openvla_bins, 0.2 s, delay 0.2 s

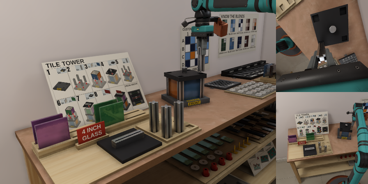R 303 -191 1064, 5 96 27, -35 -24 91, 24. Base. Camera 371, -5 -96 -27

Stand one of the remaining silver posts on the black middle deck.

128 135 130 128 128 128 0 128 128 128
